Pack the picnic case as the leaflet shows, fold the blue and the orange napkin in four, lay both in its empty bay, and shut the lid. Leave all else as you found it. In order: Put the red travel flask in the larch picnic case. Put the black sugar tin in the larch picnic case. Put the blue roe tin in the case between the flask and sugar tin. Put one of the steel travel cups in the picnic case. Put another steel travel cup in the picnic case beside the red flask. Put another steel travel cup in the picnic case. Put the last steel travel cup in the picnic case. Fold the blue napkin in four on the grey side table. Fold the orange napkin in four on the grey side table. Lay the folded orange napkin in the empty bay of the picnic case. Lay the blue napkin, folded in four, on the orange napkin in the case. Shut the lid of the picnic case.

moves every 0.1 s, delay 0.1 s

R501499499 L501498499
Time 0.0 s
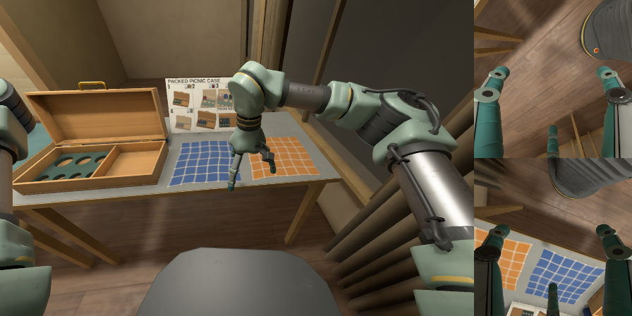C541 R507587335500600500400500505142t500418647i571541647m429541647e575537317 L352574260500600500600500496142t500582647i571459647m429459647e400527308 E502541

R501497499 L501497499
R501493499e499495500 L501492499e501496502
R501486499e499488500 L501486499e501489502
R501478499e499480501 L501478499e501481502
R501472498e499474500 L501472498e501475502
R501466498e499469500 L501466498e502470501
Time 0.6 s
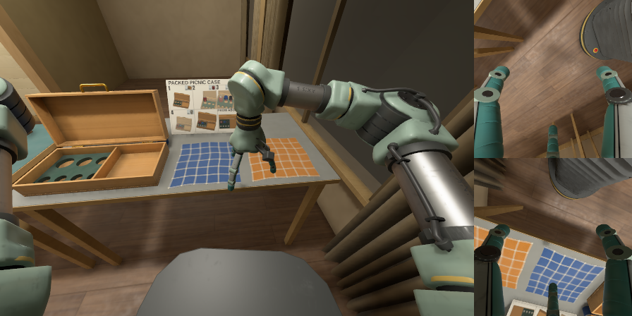C541 R507587335500600500400500505142t500418647i571541647m429541647e575537317 L352574260500600500600500496142t500582647i571459647m429459647e400527308 E502541

R501464498e498467500 L501463498e502468500
R501465499e498468500 L501465499e502470501
R501468499e498470500 L501468499e502472502
R501470499e499472500 L501470499e501474502
R501471499e499472500 L501470499e501474502
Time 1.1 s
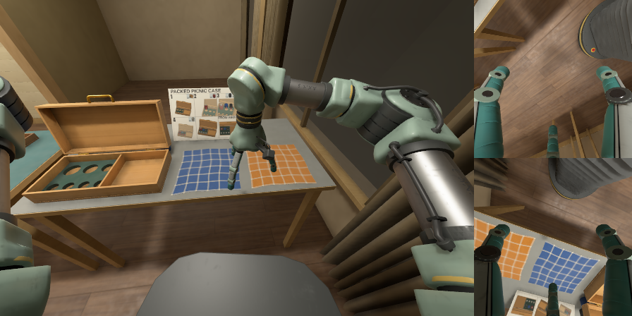C541 R507585335500600500400500505142t500418647i571541647m429541647e575536317 L352572259500600500600500496142t500582647i571459647m429459647e400526307 E502541

R501470499e499472500 L501470499e501473502
R501469499e499471500 L501468499e502472502
R501471499e499473501 L501471499e501473502
R501469499e499471500 L501469499e502472502
R501471498e499473501 L501471499e501474502
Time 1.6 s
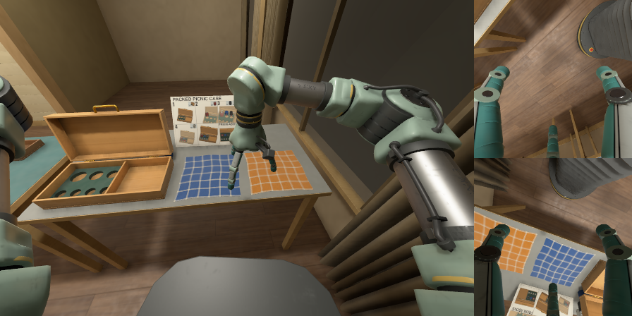C541 R507585335500600500400500505142t500418647i571541647m429541647e575535317 L352572259500600500600500496142t500582647i571459647m429459647e400524307 E502541

R501469498e499471500 L501469499e501472502
R501469498e499471501 L501468498e501472502
R501470499e499471501 L501470498e501473502
R501475499e499475501 L501475498e500477503
R501483499e499483501 L502483499e500485503
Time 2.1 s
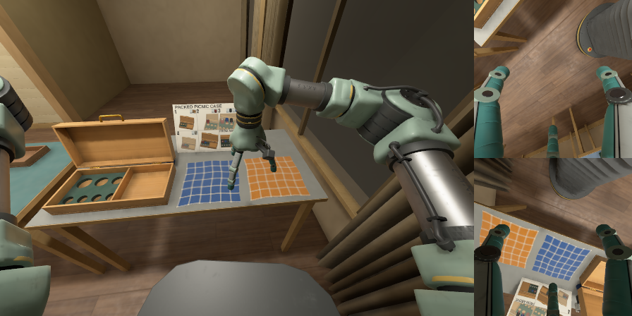C541 R507586335500600500400500505142t500418647i571541647m429541647e575535317 L352573259500600500600500496142t500582647i571459647m429459647e400525307 E502541

L502490499
hold
hold
hold
hold
